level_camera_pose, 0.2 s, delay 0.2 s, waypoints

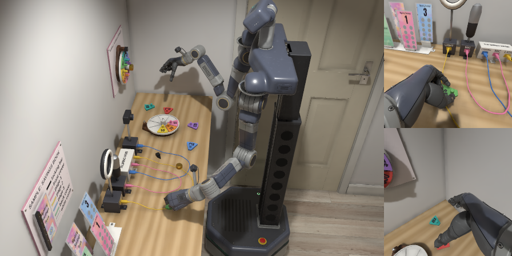R -136 1121 1915, -51 81 -29, -49 -1 87, 96, tips 15 -12 123, 21 106 124, 4 106 125, -13 107 122, -28 104 102. L -79 1311 1168, -24 79 56, 92 0 39, 11, tips 15 -28 124, 15 -66 125, 6 -44 74, -10 -40 66, -22 -39 59. Base. Camera 2148, 0 62 79, 100 -1 0
R466780729449581471451499587096t500500500i500500500m500500500r500500500l500500500 L480828542476579556592500539011t500500500i500500500m500500500r500500500l500500500 B500500500

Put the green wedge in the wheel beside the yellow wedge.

R466780729448581472451499587096 L479830544476580556592500539010
